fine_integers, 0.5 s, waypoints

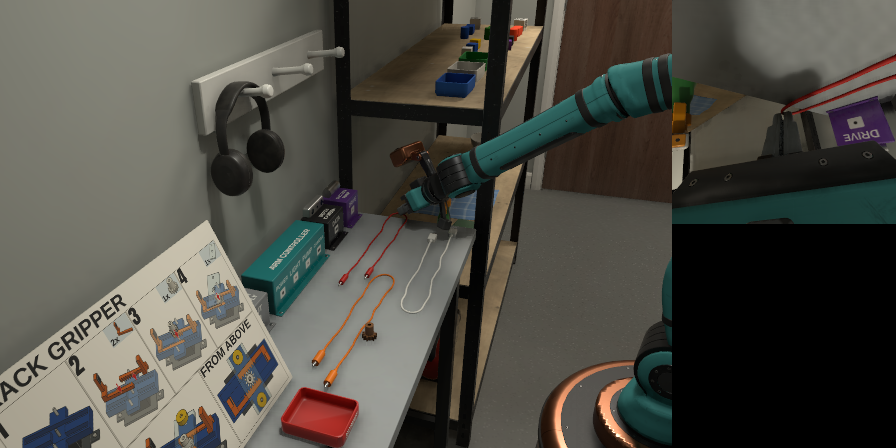R 715 -101 20, 71 -28 -65, 37 93 0, 2. Camera 157 1160 682, 46 -76 -45, -86 -50 -3
71538,-10145,1983,4229,22401,-1984,223

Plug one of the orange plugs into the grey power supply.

71534,-10111,1954,4233,22402,-1995,2023
